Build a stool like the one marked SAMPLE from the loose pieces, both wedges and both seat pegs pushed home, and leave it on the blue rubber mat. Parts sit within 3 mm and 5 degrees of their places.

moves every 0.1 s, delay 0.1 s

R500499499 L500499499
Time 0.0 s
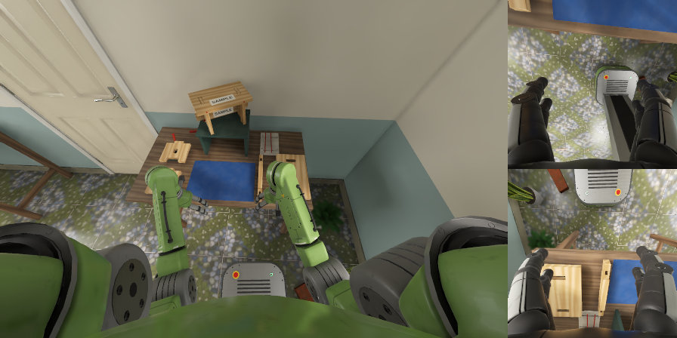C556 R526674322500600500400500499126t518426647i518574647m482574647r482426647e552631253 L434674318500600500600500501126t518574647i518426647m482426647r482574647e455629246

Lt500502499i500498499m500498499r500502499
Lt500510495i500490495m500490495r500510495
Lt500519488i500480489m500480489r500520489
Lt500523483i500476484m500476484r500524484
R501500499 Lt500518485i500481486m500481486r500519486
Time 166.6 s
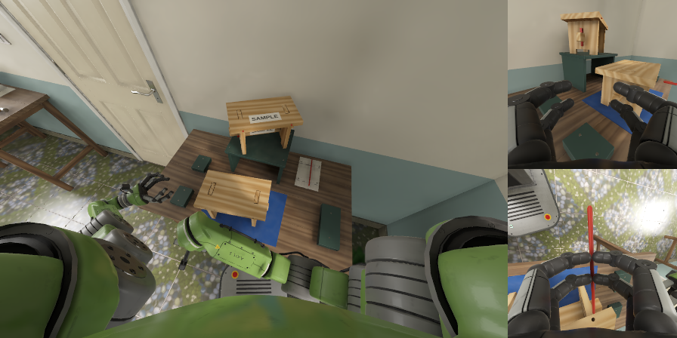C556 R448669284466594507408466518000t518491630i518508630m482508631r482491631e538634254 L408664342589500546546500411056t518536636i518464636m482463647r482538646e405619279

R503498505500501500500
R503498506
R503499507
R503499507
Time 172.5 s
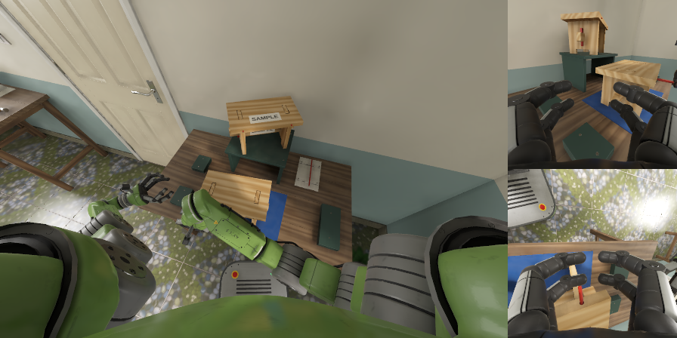C556 R447669303467594508408466518015t518484630i518516631m482516631r482484630e532632261 L408665342589500546546500411056t518536636i518464636m482463647r482538646e405619279

R505499517502501499500
R503500511
R502500505
hold
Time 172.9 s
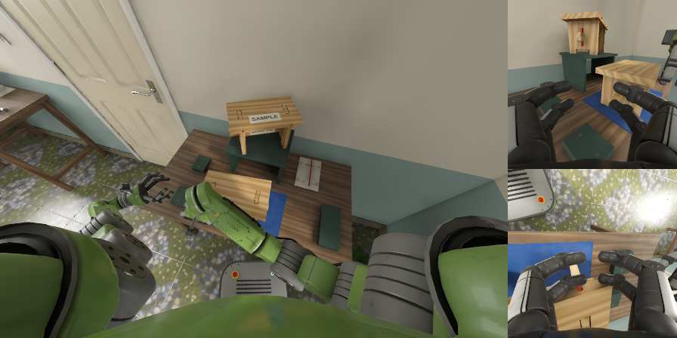C556 R448669308468594510408466519015t518484630i518516631m482516631r482484630e531631262 L408665342589500546546500411056t518536636i518464636m482463647r482538646e405619279

hold
R501499499
hold
R501499499
R502495494
R505490489
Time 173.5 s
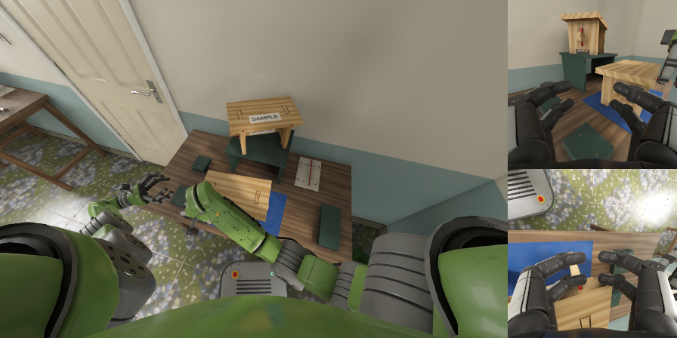C556 R448669308468594510408466519015t518484630i518516631m482516631r482484630e531631262 L408665342589500546546500411056t518536636i518464636m482463647r482538646e405619279

R517484487499499500500
R533481489499499499500
R550481498499499498500
R561483506499499496500
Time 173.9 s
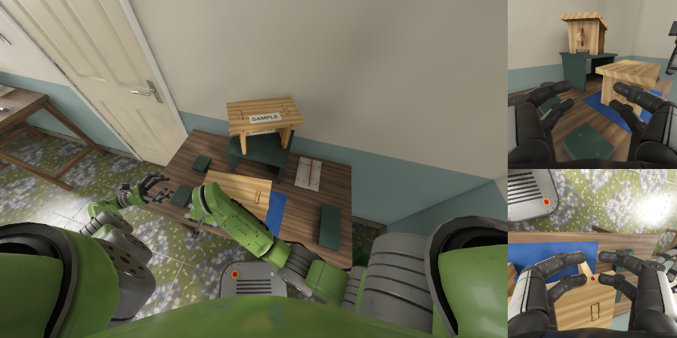C556 R460662305468594509407467518015t518484630i518516631m482516631r482484630e539631258 L408665342589500546546500411056t518536636i518464636m482463647r482538646e405619280

R566484510499499496500e529492487
R567484510499499495500
R567484510500499495500
R566485510500499495500
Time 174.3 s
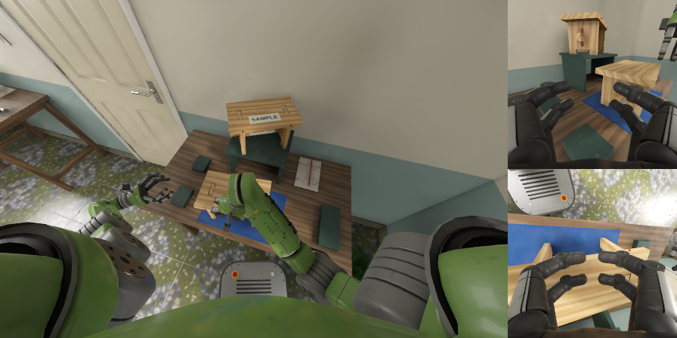C556 R486656309472596508406471516015t518484630i518516631m482516631r482484630e550628252 L408665342589500546546500411056t518536636i518464636m482463647r482538646e404618280

R566486511499500495500
R566489512499500494500
R565496518499502493500
R563505523498505493500
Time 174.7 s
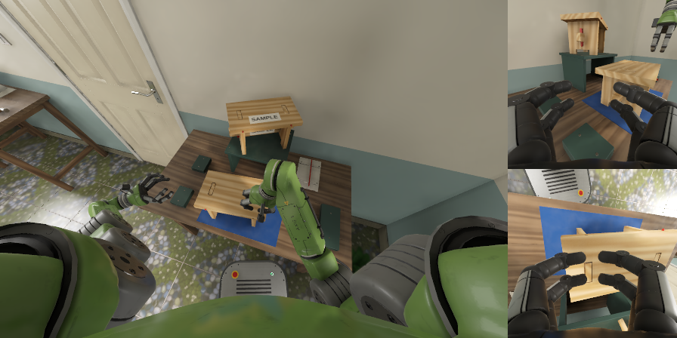C556 R509651313477597507404476516015t518484630i518516631m482516631r482484630e555624247 L408665342589500546546500411056t518536636i518464636m482463647r482538646e404618280

R561513528497507492500
R560517530497508492500
R559518532497508492500
R559519531497508492500
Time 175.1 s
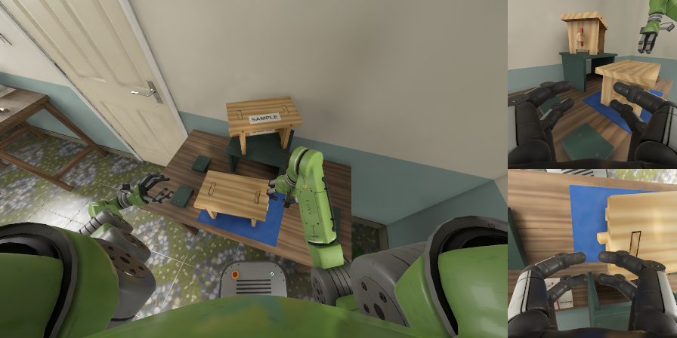C556 R534656325486599504405486526015t518484630i518516631m482516631r482484630e554621250 L408665342589500546546500411056t518536636i518464636m482463647r482538646e404618280

R559519532497508491500e502495528 Le500501500
R558520533498508492500e505496531
R552524537499505494500
R545528540500502496500
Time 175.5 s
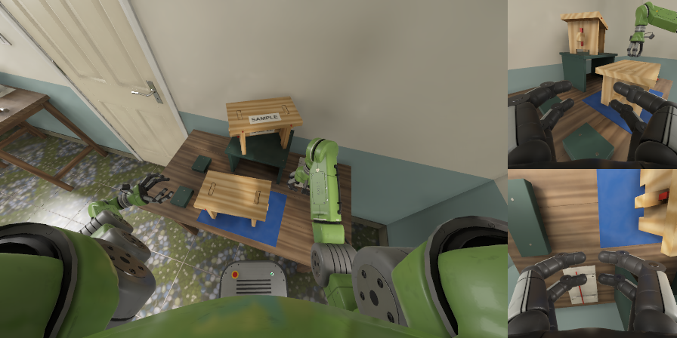C556 R557665339496600500407497536015t518484630i518516631m482516631r482484630e555619262 L408665342589500546546500411056t518536636i518464636m482463647r482538646e404619280

R538532545500498497500
R533535548501496498500
R531536550502496499500
R530536550502496499500
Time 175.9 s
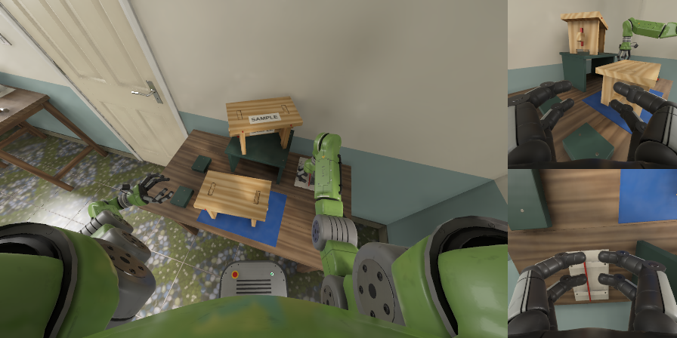C556 R571679357499600498406500533015t518484630i518516631m482516631r482484630e559621280 L408665342589500546546500411056t518536636i518464636m482463647r482538646e404619279

R530535548502496499500
R528532544502495500500
R522523533
R514514521503498500500
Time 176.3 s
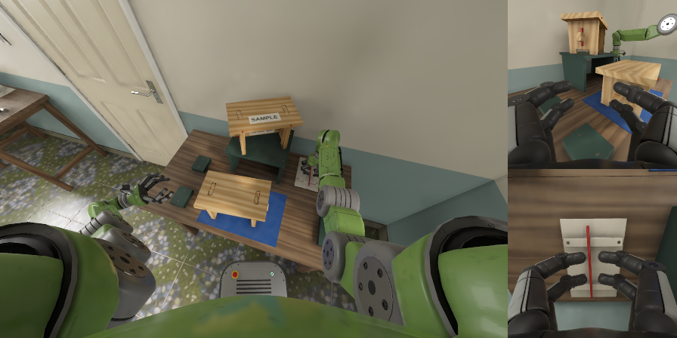C556 R583693377499600498404500527015t518484630i518516631m482516631r482484630e567615304 L408665342589500546546500411056t518536636i518464636m482463647r482538646e404619279

R507507509
R503503503
R501500500
hold
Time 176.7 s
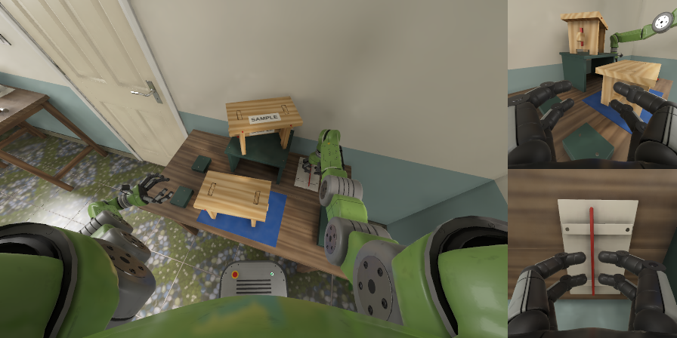C556 R585696380499600500404499527015t518484630i518516631m482516631r482484630e568614307 L408665342589500546546500411056t518536636i518464636m482463647r482538646e404619279

hold
hold
R500510499500500499500
R500519498
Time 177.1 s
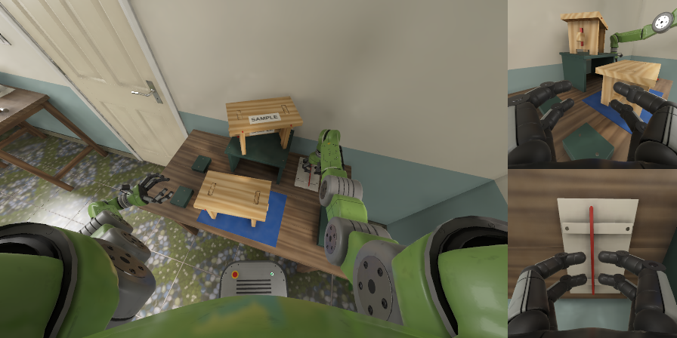C556 R585697381500600500404500527015t518484630i518516631m482516631r482484630e568614307 L408665342589500546546500411056t518536636i518464636m482463647r482538646e404619279

R499523497
R500520498500501500500
R501515498
R501508499
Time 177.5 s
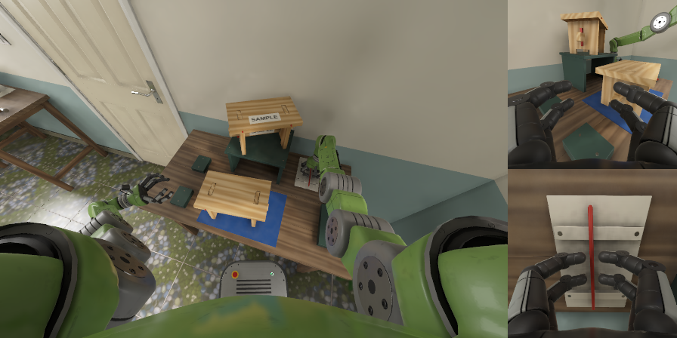C556 R585706380500600499404500527015t518484630i518516631m482516631r482484630e569613310 L408665342589500546546500411056t518536636i518464636m482463647r482538646e404619279

R501503499
hold
hold
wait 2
R500500498
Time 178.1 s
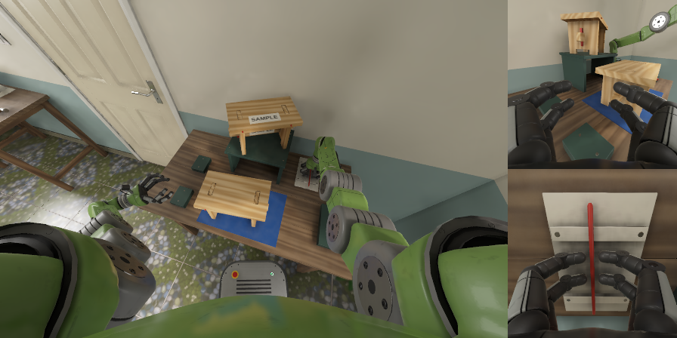C556 R585707380500600500404500527015t518484630i518516631m482516631r482484630e569613311 L408665342589500546546500411056t518536636i518464636m482463647r482538646e404619279

hold
R500499498
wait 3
Rt500506500i500495500m500495500r500505500
hold
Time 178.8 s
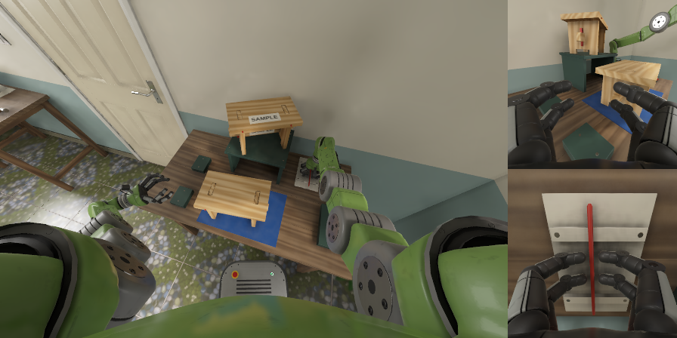C556 R585707380500600500404500527015t518484630i518516631m482516631r482484630e569613311 L408665342589500546546500411056t518536636i518464636m482463647r482538646e404619279

Ri500495500m500495500r500505500
Rt500503500i500495500m500495500r500505500
Rt500503500i500495500m500495500r500505500
Ri500495500m500495500r500505500
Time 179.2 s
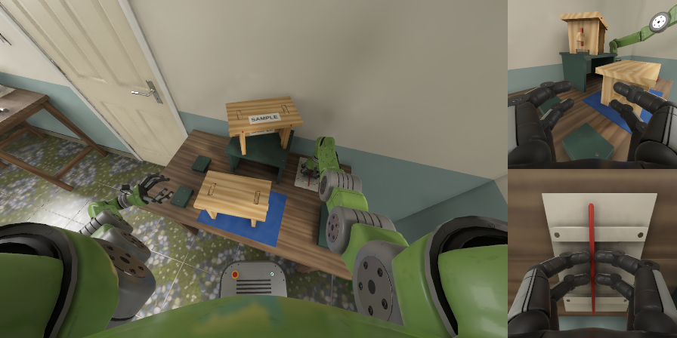C556 R585707380500600500404500527004t518490630i518510631m482510631r482489631e569613311 L408665342589500546546500411056t518536636i518464636m482463647r482538646e404619279

Rt500499500i500498499m500498499r500501499
Rt500501498i500495496m500496497r500504497
Rt500503497i500493495m500494495r500506495
Ri500495496r500506496
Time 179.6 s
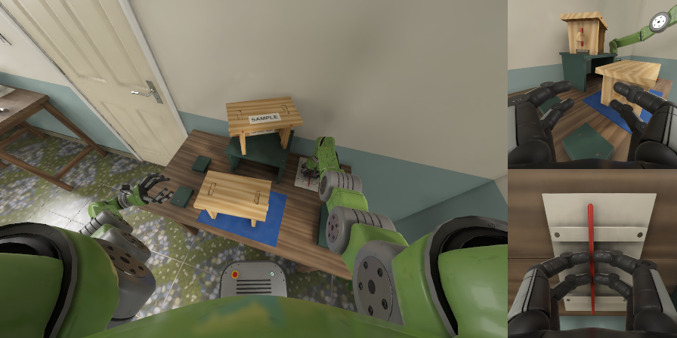C556 R585707380500600500404500527001t518491630i518508630m482508631r482491631e569613311 L408665342589500546546500411056t518536636i518464636m482463647r482538646e404619279

Rt500502498i500497498m500496497r500505497
Ri500496498m500496498
Rt500502499
Rr500505498
